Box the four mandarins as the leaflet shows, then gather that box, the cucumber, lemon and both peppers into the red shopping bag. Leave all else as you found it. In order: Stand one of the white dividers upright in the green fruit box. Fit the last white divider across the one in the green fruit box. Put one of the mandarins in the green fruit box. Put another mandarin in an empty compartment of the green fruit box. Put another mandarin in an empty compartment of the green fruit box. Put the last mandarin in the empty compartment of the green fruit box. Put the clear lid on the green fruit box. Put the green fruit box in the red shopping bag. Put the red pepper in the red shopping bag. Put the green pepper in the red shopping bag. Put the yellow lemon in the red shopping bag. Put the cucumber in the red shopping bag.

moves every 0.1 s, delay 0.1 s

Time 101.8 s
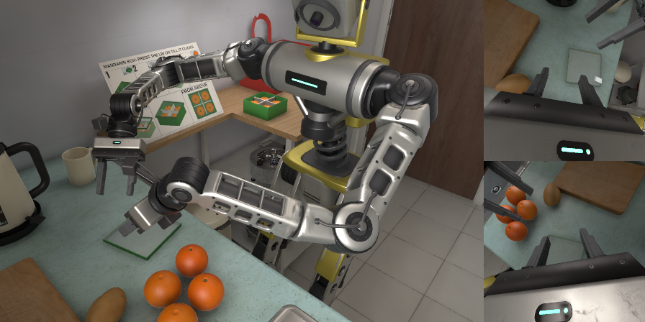C531 R425622422494570429400500508058e445585533 L441622398442572538554500584058e540606371

B500500484
R501500498 L501500498
hold
hold
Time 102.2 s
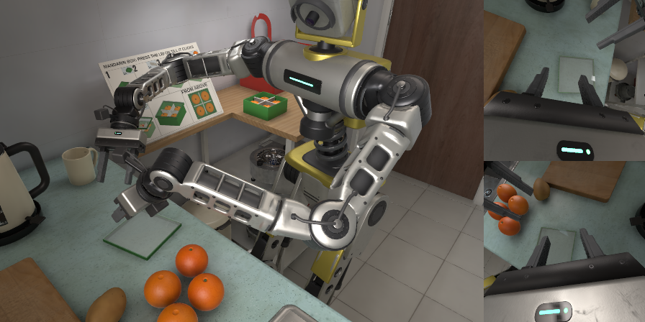C531 R423622428491570429401500512058e447585536 L438622403444572540558500581058e537606371

hold
R497509502502504499460 L502503501500494499460
R494518504504508499460 L503507502500486499460
R491528506506512498460 L505510504500478498460
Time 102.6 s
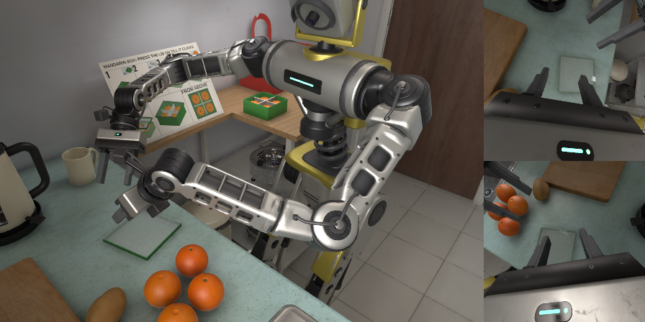C531 R422625428489572431401500516025e447586535 L439623403442573536552499585043e539607371

R488535508507515498500 L508514505501473497472
R488537509507515498500 L510516505501469497500
R490534508507514498500 L511517505501466496500e501520520
R492526507506512498500 L511516506501464497500e495514520
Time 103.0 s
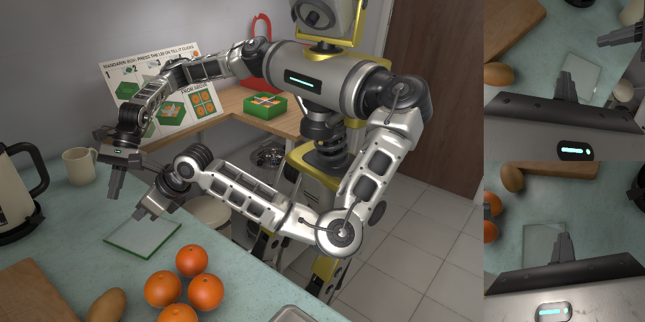C531 R417639431478579442407501537000e447591532 L443629405435575510512497599000e541615376

R494517505504508499500 L512516506501464497500e490502512
R497509502502504500500 L512516505501465496500e484493508
L513516505501465496500e479486508
L514517506500464496500e476484510
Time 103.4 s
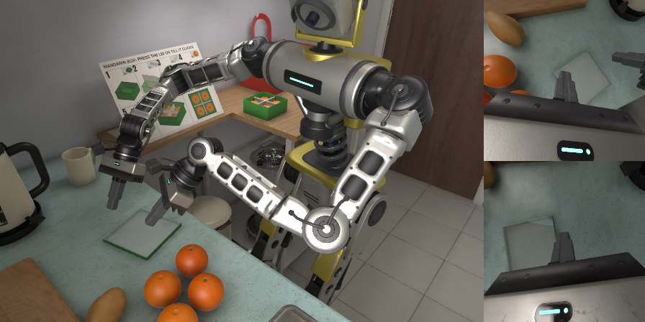C531 R415646433474582449411500546000e447593531 L448637408442579478460496592000e535613381

L515516507501465497500e475485515
L514515507501468497500e478488517
L513513506501472497500e481489517
L510510505501479498500e486491513
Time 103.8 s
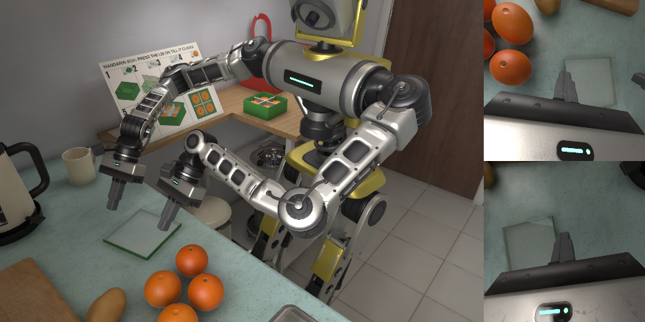C531 R415646433473582449411500546000e447593531 L454644410464581454421499561000e526608388

L506506504501487498500e491492508
L503503502500494499500e495495504
L501500501500498500500
L501500500
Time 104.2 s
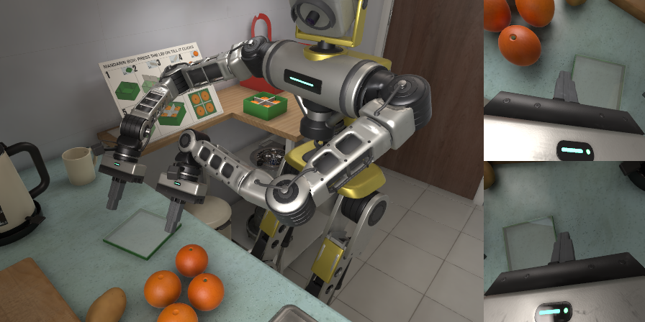C531 R415646433473582449411500546000e447592531 L457646412473582449411500546000e523605390

hold
hold
hold
R502510500 L499511501e499499500
R503520499 L498521501e497497501
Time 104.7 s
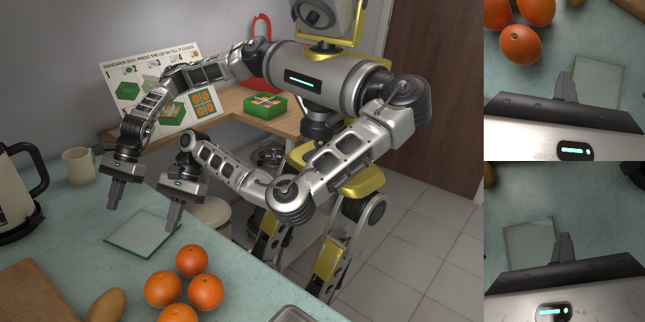C531 R415646433473582449411500546000e447593531 L457646412473582449411500546000e523605390

R504523498 L496522502e496496502
R504519498 L496519503e495495503
R506512497 L494512503e494494505
R508506496 L492505504e493494507
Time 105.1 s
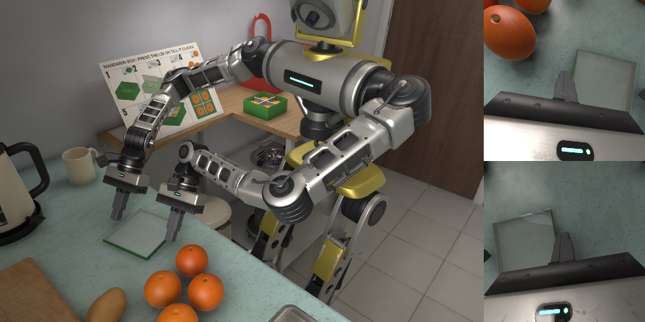C531 R417655432474582449411500546000e448597529 L455655413474582449411500546000e521603391

R509502496 L492502505e493493507
R509500496 L492500505e493493507
R509500495 L492500504
hold
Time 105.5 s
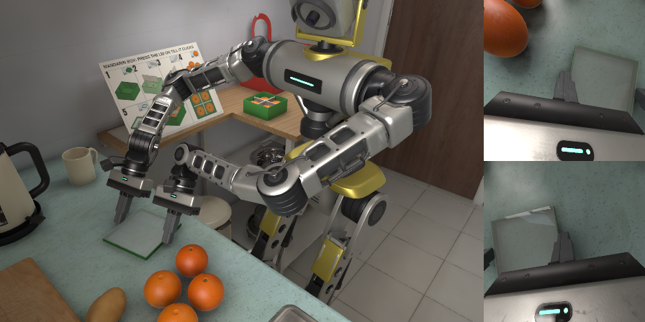C531 R419656432471582450412498547000e449597529 L453656414475582448411502545000e519601394

hold
R510490494 L494489504e496491498
R511478493 L495477503e493480492
R514465490499499497500 L497464500501504502500e492466483
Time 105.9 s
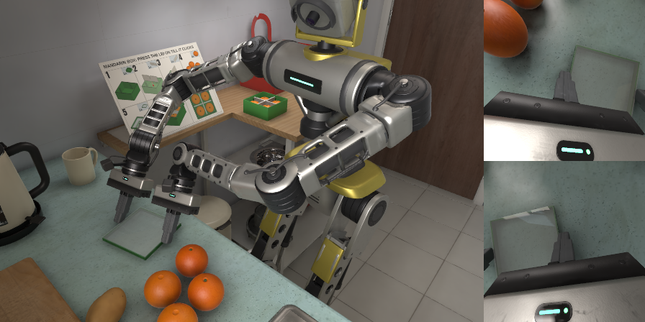C531 R418653432471582451412497548000e448596529 L453654413476582448411502545000e517597392

R519458487499502497500 L500456494501506502500e495458475
R526455481498505497500 L505453484502509502500e505460465
R531457476498507497500 L509454477502511502500
R532460474498507498500 L510459476502511502500
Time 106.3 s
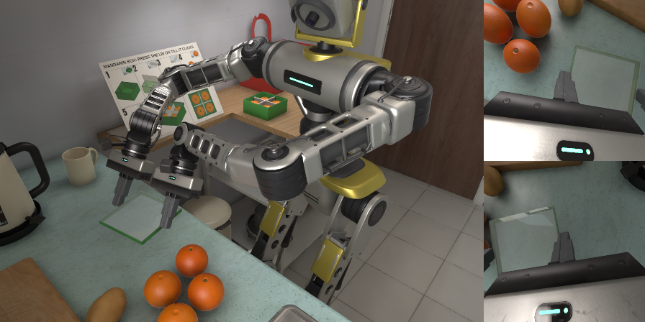C531 R423636428467582453416498555000e445593524 L456636407472582450415503552000e520581377

R529466477498506498500 L508465480502511502500
R524475481498504498500 L504473487502509502500
R519482485498502498500 L501481493502507502500
R514490490 L498489500
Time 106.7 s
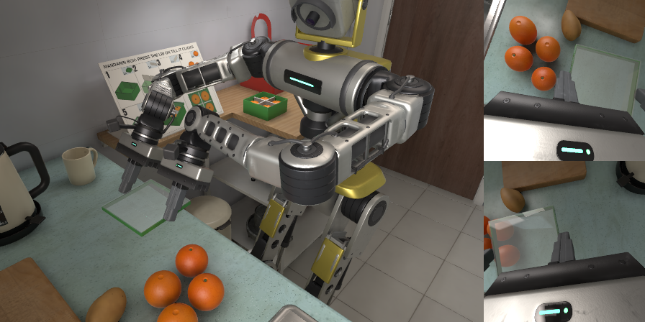C531 R431623421461582458424497564000e443592514 L461623396467582453421503562000e527574367

R511496493
hold
R509499493
R509499493498498498500
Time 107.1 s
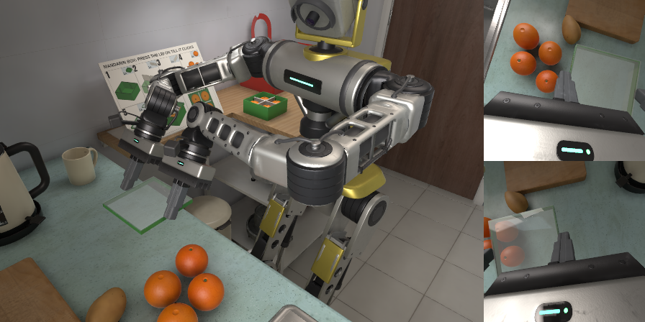C531 R432621421461582458424497565000e443591513 L462622395466582454422503563000e527574366

B499500499
B499500497
B498500495
B496500493
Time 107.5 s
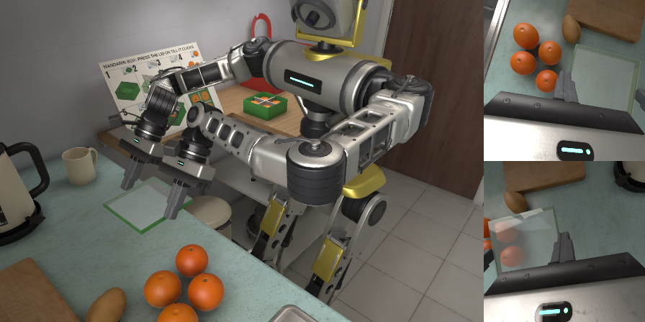C531 R432621422460582459425497566000e443591514 L462621396466582454422503563000e527574367

B495500491
B495500489
B494500487
B493500486
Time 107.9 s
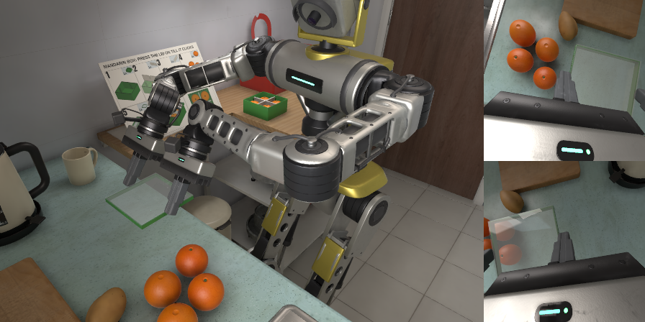C531 R432621427459582460427497568000e447591519 L461622400464582455424503565000e525574369

B493500485
B492500484
B492500484
B492500483
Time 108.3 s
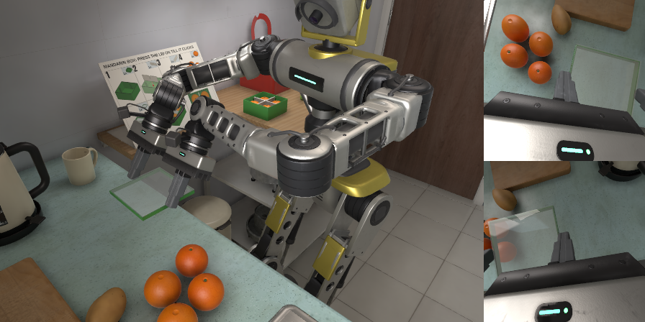C531 R433622434457582462430497572000e452591527 L461622407462582457428503569000e523574373

B492500483
B492501483
B492501484
B492500485
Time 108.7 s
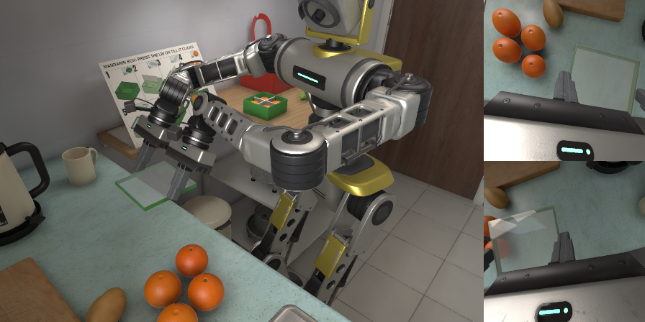C531 R434621443455582464434497575000e458591534 L460622414460582459431503572000e521574376

R508499493497497498500 B493500486
B494500487
B494500488
B495500490
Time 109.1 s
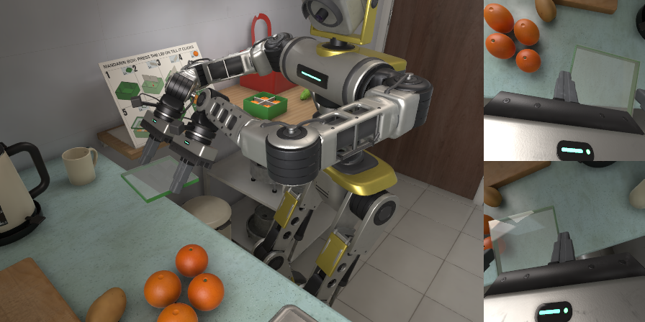C531 R436621450454582466437498578000e463591540 L461622420458582461434503575000e520574380

B496500492
B497500494
B498500496
hold
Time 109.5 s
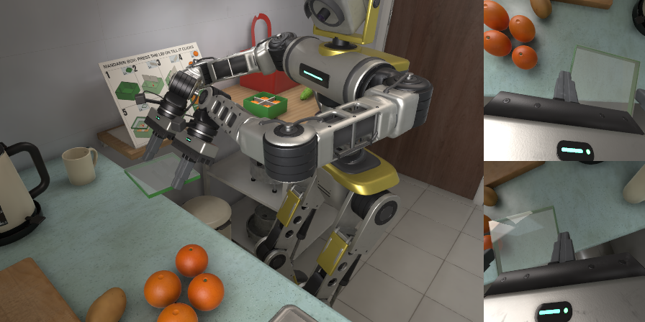C531 R437621454453582467439498579000e466591543 L461622423458582462436503577000e519574381

hold
hold
hold
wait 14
B500500494
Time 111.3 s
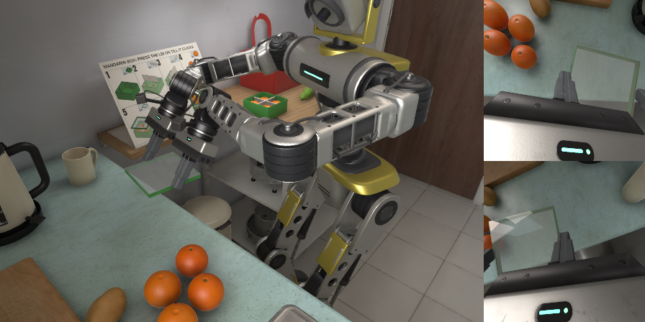C531 R437621454453582467439498579000e466591543 L461622423458582462436503577000e519574381

B500500480
B500500464
B500500450
R507499493 L497498509 B500500440
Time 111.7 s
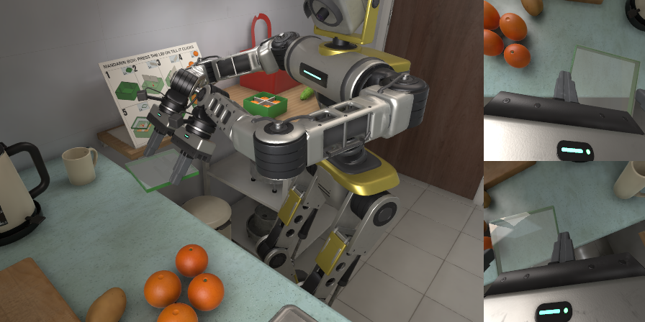C531 R435621464451582471446498584000e473591553 L457622432455582465442503582000e510574387

B500500435
B500500436
B500500443
B500500454
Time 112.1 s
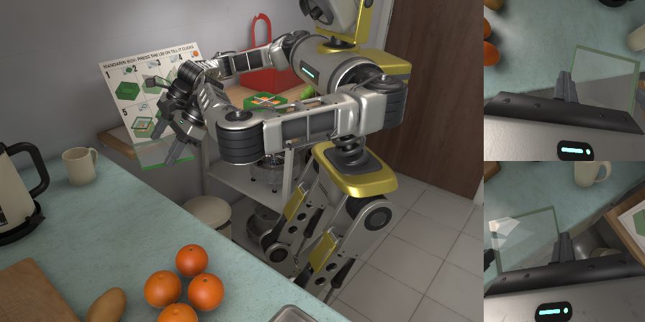C531 R435621491446582480463498593000e489591570 L450621454449582474459503591000e494574400

R505500490 B500500468
B500500485
R504500489 L499499507 B497500500
R504499488 B491500511
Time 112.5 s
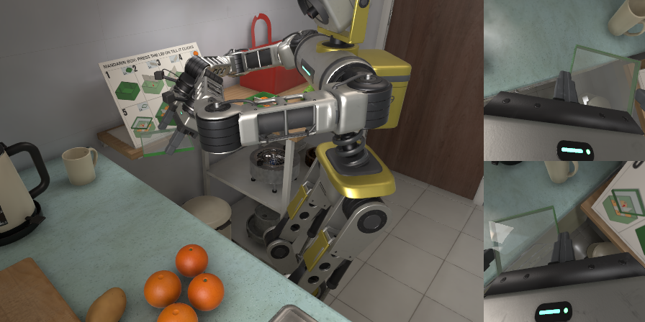C531 R437621501445582485470498595000e495591574 L449622464447582479467503594000e490574404

B484500519
B477499527
L500498508 B470499535
B463499542
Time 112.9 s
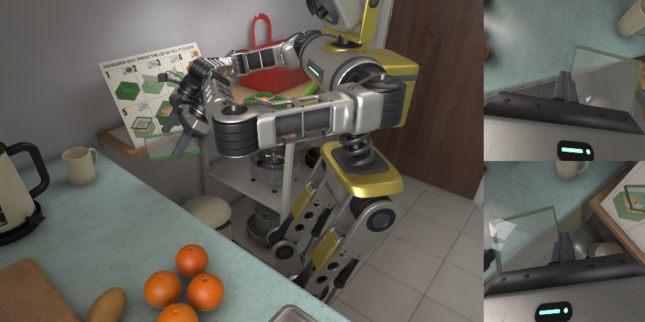C531 R443621493446582481464498593000e497592569 L458622457449582475460503592000e506574399

R506499489 B457498549
L500497508 B452497555
B447497561
L498498508 B443497566
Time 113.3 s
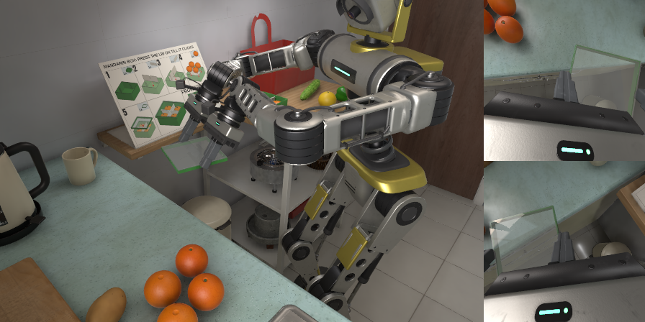C531 R462622477449582473450498586000e503592560 L482622443453582467446503584000e540574394

B439496571
B436495575
B433495578
R508499493 B431495579
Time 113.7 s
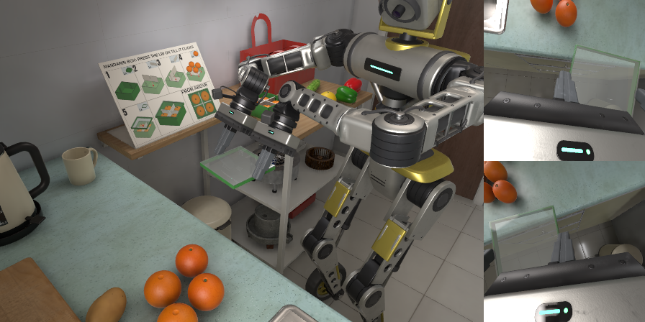C531 R491622459457582462432498573000e513592549 L519622430461582458429503570000e587574395

R509499493498497498500 B430495580
B430495581
B431495581
B432495580
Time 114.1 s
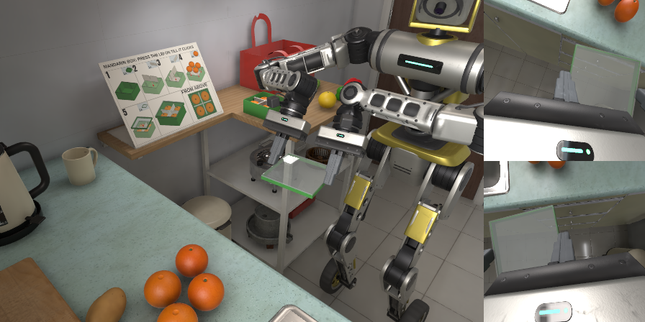C531 R529621447467582453416497554000e528592540 L562622427473582450414503551000e637574410

B433495577
B436495574
B439496570
L492498505 B443497566
